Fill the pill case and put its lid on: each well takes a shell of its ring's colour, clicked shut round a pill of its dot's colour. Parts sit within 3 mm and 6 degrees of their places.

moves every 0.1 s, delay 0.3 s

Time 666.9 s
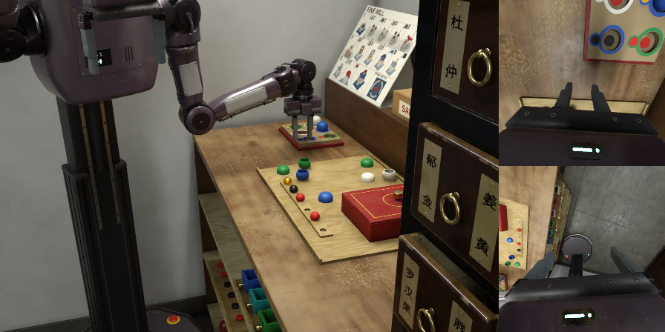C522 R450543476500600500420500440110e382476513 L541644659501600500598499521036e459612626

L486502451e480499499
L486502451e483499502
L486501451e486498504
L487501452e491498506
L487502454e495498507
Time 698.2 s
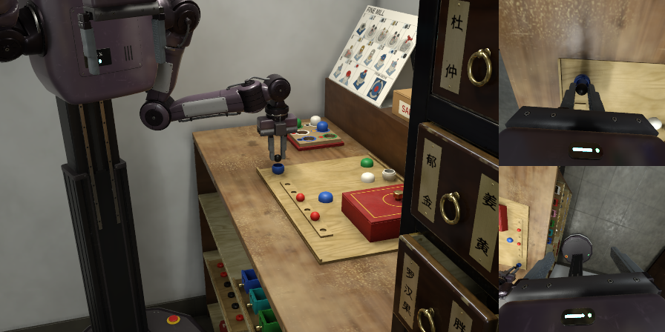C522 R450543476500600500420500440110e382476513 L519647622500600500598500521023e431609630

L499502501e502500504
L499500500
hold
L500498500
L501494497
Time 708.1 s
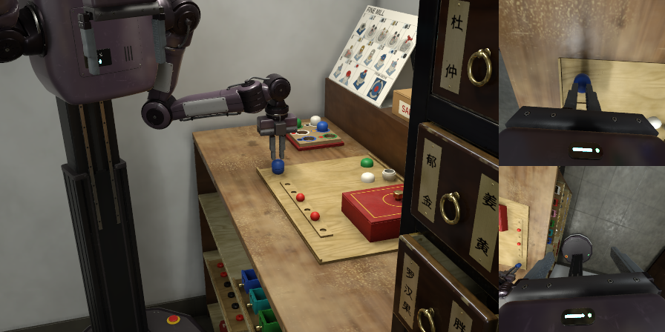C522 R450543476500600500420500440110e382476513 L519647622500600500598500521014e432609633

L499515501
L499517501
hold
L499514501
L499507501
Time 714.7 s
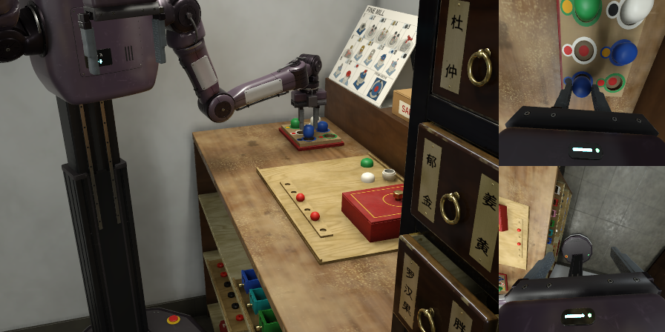C522 R450543476500600500420500440110e382476513 L548646684500600500598500521037e473607639

L499501500
hold
hold
hold
hold
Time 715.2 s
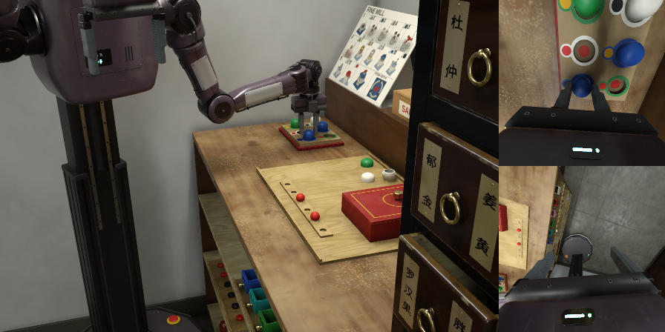C522 R450543476500600500420500440110e382476513 L548649684500600500598500521037e473607638

L499498500
L499491500
L498484501500500500490
L498483501
L499486500
L499492500
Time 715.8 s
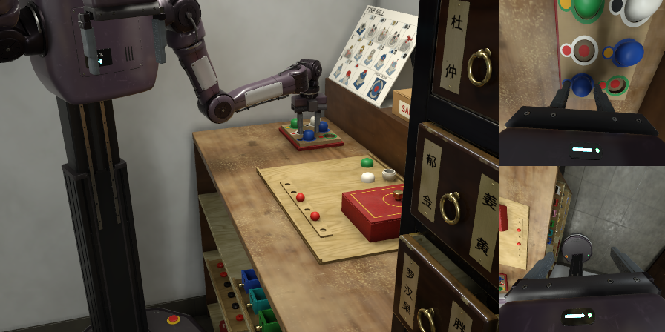C522 R450543476500600500420500440110e382476513 L548648684500600500598500521046e473607638

hold
hold
hold
hold
B503499500
B513495501
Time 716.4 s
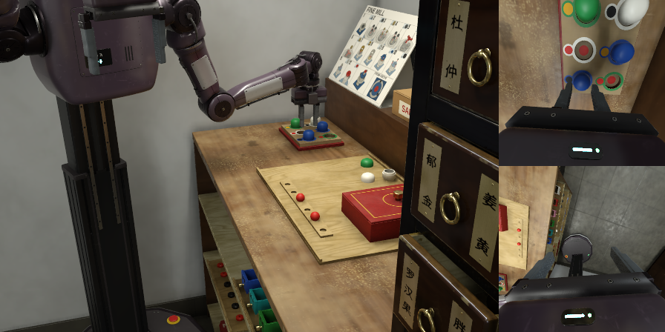C522 R450543476500600500420500440110e382476513 L548642684500600500598500521036e473607640

B525489502
B535484504
B540482505
L499498496501500500500 B540482504
B533485503
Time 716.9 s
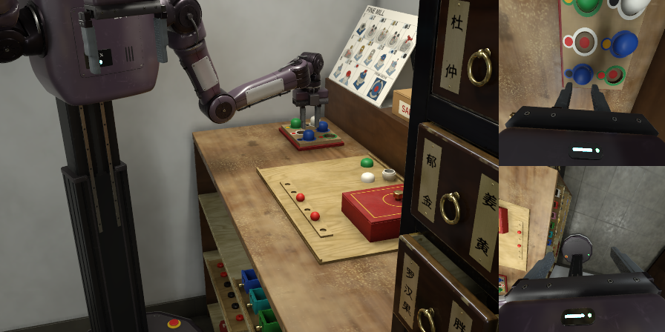C522 R452542473500600500420500440110e384476507 L549643681500600499598500522036e475607634

B523490503
B510495502
hold
hold
hold
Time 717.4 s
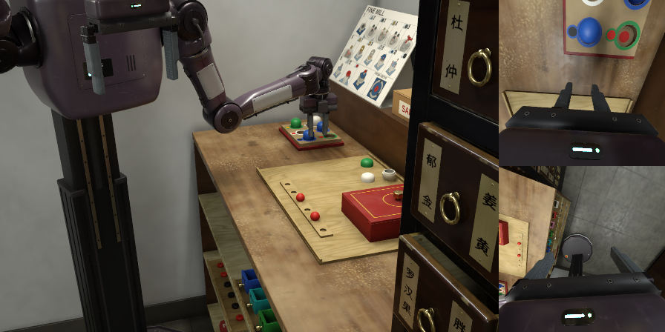C522 R459544449500600501421500439110e389476487 L553642659500600501597500523036e479607615

hold
hold
hold
hold
hold
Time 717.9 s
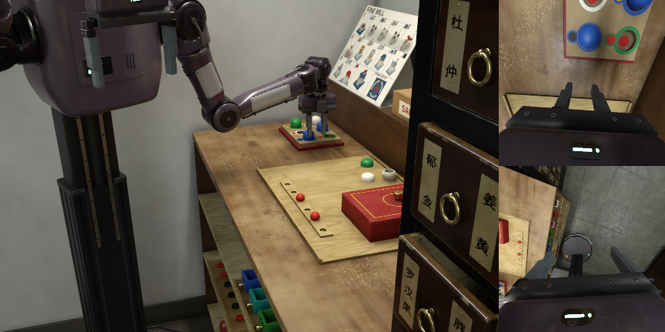C522 R459543451500600500421500438110e389476486 L552642661500600500597500523036e478607615

hold
L497499493
L496500482
L492501470
L490500460
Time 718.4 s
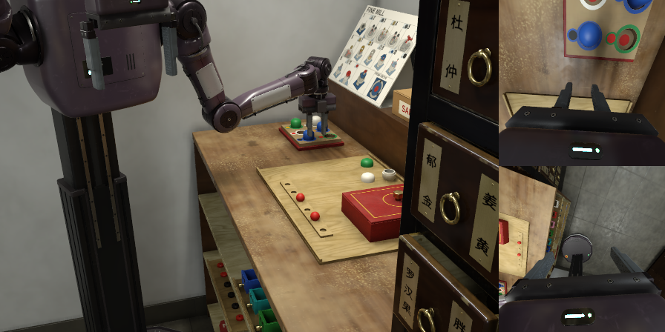C522 R459543451500600500421500438110e389476486 L552642661500600500597500523036e478607615

L488501454
L487501452
L488502451
L489502452
L488501451
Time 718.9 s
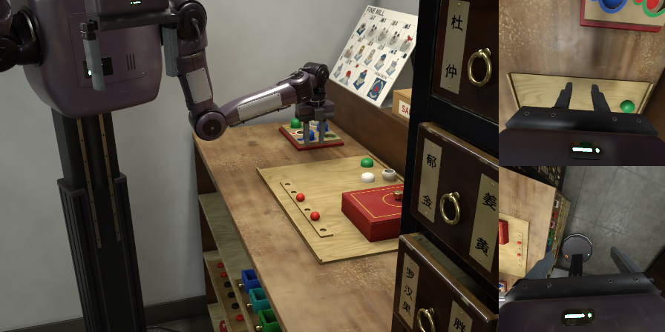C522 R459543451500600500421500438110e389476486 L547643640500600501597500523036e468610610

L488501451
L488502451
L488502451
L488501452
L488501452
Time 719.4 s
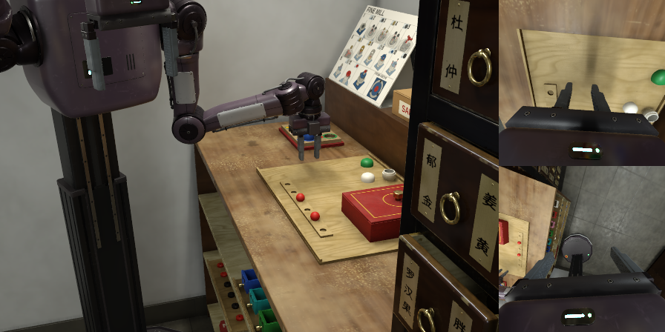C522 R459543451500600500421500438110e389476486 L542644616500600501597500523036e456611607

L488501452
L489501454
L491501461
L492500470
L495500480
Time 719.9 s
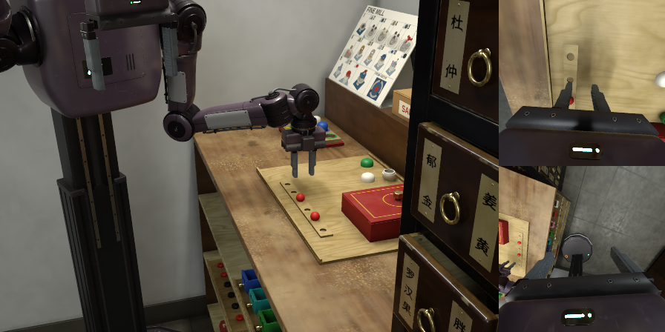C522 R459543451500600500421500438110e389476486 L534646586500600501597500523036e452611610

L497500489
L498499495
L498499498
hold
hold
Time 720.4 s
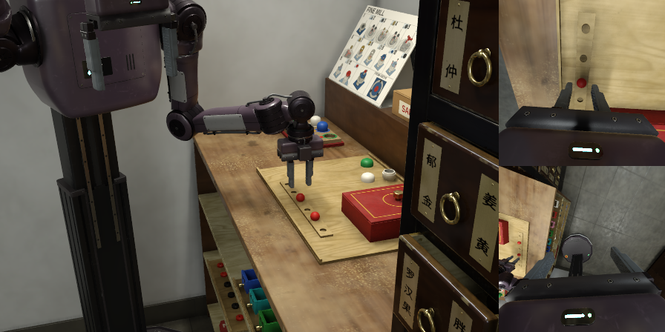C522 R459543451500600500421500438110e389476486 L531646573500600500597500523036e454610612

hold
L500507500
L500514500
L499516500
L499515500
L499512500
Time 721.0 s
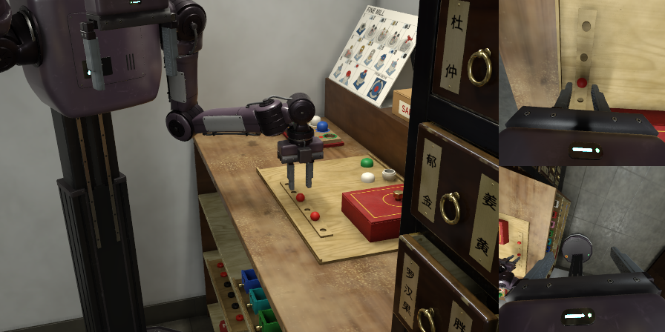C522 R459543451500600500421500438110e389476486 L531648573500600500597500523036e454611611

L499507500
L499502501
L499500501
hold
L499499500500500499485
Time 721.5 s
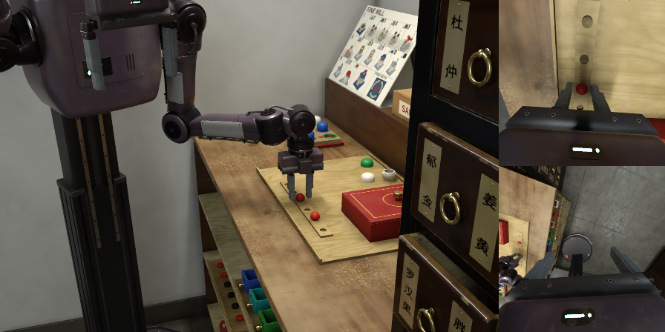C522 R459543451500600500421500438110e389476486 L531655573500600500597500523036e451611608

hold
hold
hold
hold
hold
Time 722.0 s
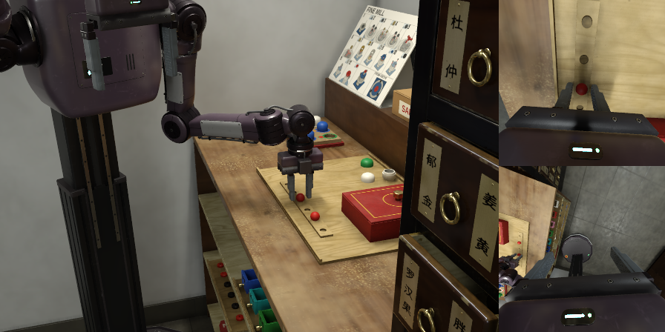C522 R459543451500600500421500438110e389476486 L531655573501600500597499523035e451611608

hold
L499496501
L499493501
L501490502
L505489503
L510490506500503500500
L515493508500507500500
